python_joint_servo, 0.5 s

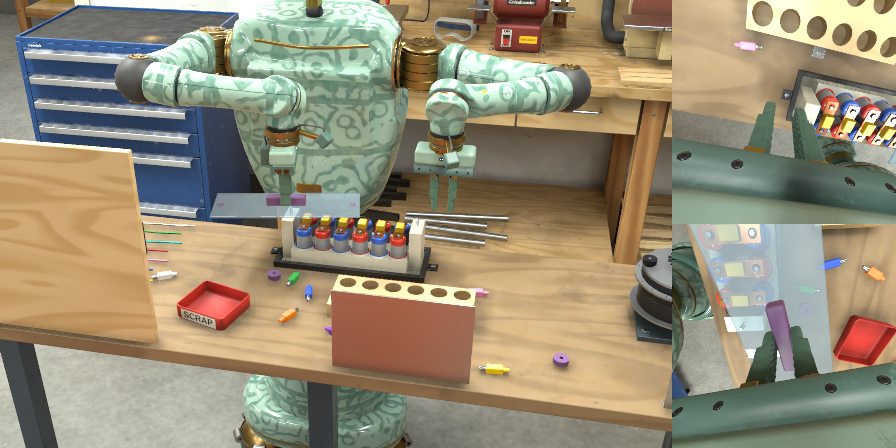R joints 104 11 -94 108 -116 103 -38, 372 13 170, 0 0 -100, 98 21 0, 18. L joints 95 78 -83 132 132 -115 -88, 348 325 175, 0 0 -100, 0 -100 0, 21. Torso joints 341. Base. Camera 1768 456 917, -85 -21 -49, -23 97 -1
right.servo_j([1.818, 0.199, -1.640, 1.884, -2.029, 1.801, -0.664])
right.gripper.move(0.018)
left.servo_j([1.661, 1.362, -1.453, 2.303, 2.299, -2.015, -1.531])
left.gripper.move(0.021)
torso.move(0.341)
base.move(0.000, 0.000, 0.000)

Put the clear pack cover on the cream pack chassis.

right.servo_j([1.820, 0.198, -1.639, 1.886, -2.029, 1.802, -0.662])
right.gripper.move(0.000)
left.servo_j([1.662, 1.364, -1.453, 2.305, 2.299, -2.014, -1.531])
base.move(-0.028, 0.073, -0.078)
